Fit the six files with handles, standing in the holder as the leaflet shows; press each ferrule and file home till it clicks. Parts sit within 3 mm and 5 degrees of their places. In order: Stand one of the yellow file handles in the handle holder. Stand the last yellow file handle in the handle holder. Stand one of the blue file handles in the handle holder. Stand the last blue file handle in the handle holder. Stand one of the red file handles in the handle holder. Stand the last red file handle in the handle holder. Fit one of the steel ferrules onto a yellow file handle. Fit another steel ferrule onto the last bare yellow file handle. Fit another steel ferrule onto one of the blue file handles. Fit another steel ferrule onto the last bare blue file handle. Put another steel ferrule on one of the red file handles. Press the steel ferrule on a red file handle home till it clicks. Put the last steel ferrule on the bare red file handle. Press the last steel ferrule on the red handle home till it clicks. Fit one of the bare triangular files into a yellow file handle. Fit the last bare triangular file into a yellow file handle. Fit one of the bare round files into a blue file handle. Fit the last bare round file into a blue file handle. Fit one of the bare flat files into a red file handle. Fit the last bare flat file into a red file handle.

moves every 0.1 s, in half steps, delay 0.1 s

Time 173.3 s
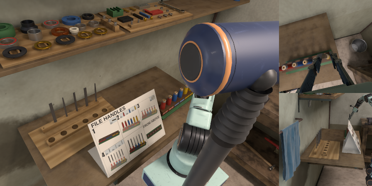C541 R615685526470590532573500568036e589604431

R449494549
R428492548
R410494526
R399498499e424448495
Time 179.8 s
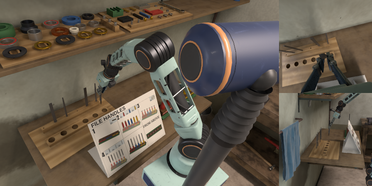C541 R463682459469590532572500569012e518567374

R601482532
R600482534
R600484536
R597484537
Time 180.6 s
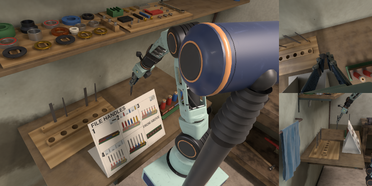C541 R508674475469590532572500569012e540560382

R599484540
R599484540500502500500
R600484542
R596484541
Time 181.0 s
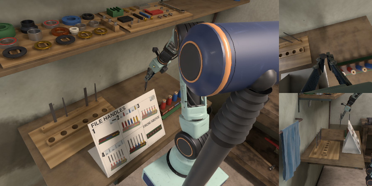C541 R530670484469590532572500569012e544561387

R598484542
R598486542
R598486542
R598488542e522526549
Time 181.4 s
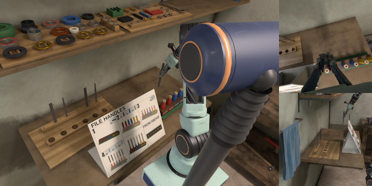C541 R552667493469590531572500569012e550565396

R600488542
R600490542
R600492542
R598496542
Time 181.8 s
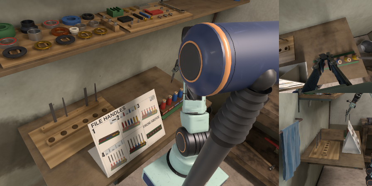C541 R574664503470590531572500569012e557571408

R599500540
R595512537
R586526532
R558540523e531542533
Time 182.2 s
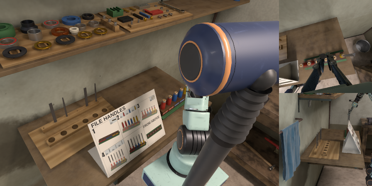C541 R595665511470590531572501569012e569581419

R530544512503502499500
R508530502
R503514499
R500502500
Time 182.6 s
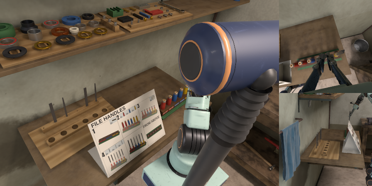C541 R604673515470590532573500569012e574588424

hold
hold
hold
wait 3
R501506498
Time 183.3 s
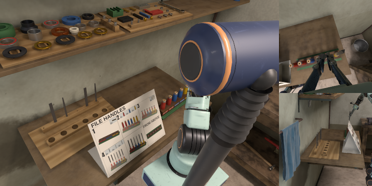C541 R604674515470590532573500569012e573588424

R501512498
R501516498
R501516498
R500520500
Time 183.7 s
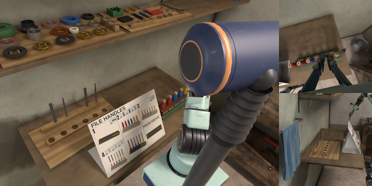C541 R604676514470590532573500569012e574588425

R500524500
R500528500
R500528500
R498524499
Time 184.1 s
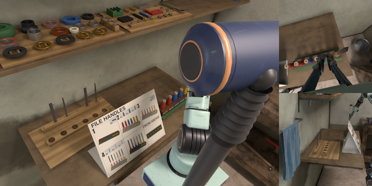C541 R604682514470590532573500569012e574590426

R498520499
R500514500
R500514500
R500518500
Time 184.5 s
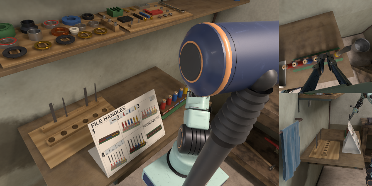C541 R604685514470590533573499569012e574591427

R500522500
hold
hold
R501512498
R501504498
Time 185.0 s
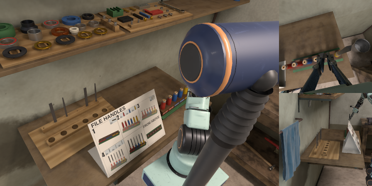C541 R604685515470589533573499569012e575591427

R501496498
R501488498
R500486500
R500490500
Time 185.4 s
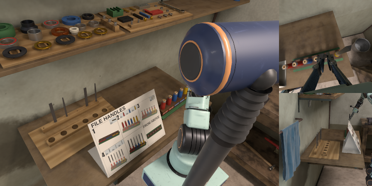C541 R604684514470590532573500569012e574591426

hold
hold
R501504498
R501510498
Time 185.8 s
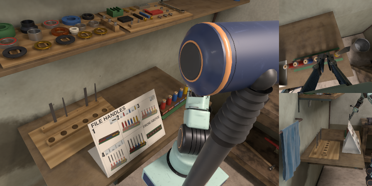C541 R604683514470590532573500569012e574590426

R502508501
R500504500500500500524
R500500500
hold
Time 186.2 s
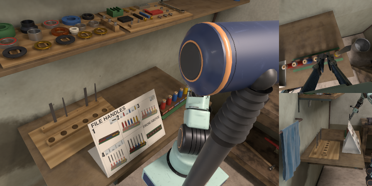C541 R604685514470590532573500569015e575591426

hold
hold
hold
R497498501
R486490517
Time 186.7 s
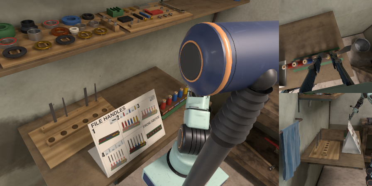C541 R604685514470590532573499569036e575591426

R473480533
R449474547e477516514
R429470551e464514514
R411478530
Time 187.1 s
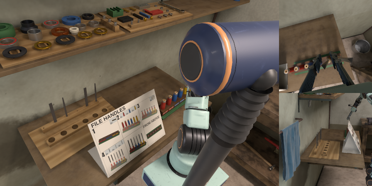C541 R597681521470590532573500569036e572593428

R399488508500500500500
R391498486
R395508473
R398512463
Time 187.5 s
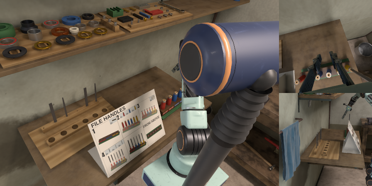C541 R575678524470590532573500569036e560589426

R400514458e443466463
R399516455e443470461
R403516454e451472461
R404516453e458474461
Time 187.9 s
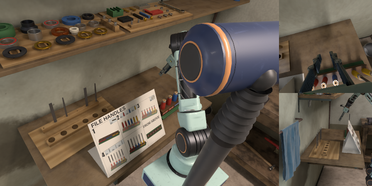C541 R553681515470590532573500569036e547581417

R404516451e462478463
R403516450e462480463
R404516451500498500500e463484463
R407516449
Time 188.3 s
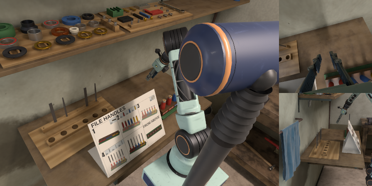C541 R531685504470590532573500569036e538575408

R405516449
R404516446
R406514447
R406512447
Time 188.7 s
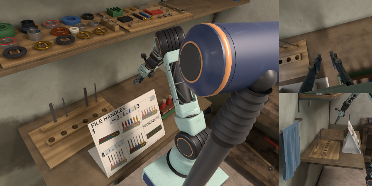C541 R510688492470590532572500569036e531572400

R403512448498498499500e458500466
R404514451e454504466
R403514450e456506467
R405514455e455510469
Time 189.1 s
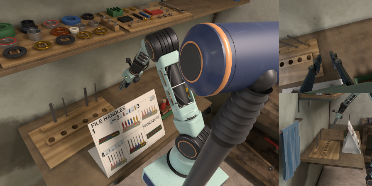C541 R489691480470590532572500570036e522572392

R403516461e452518472
R398522470e446528479
R400526483e442538486
R422528502
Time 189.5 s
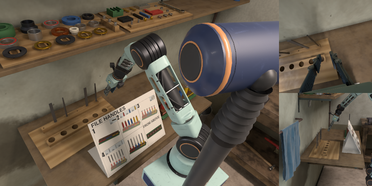C541 R467695472470590531572500570036e511576386

R446526517
R472516516
R489506507
R497500501
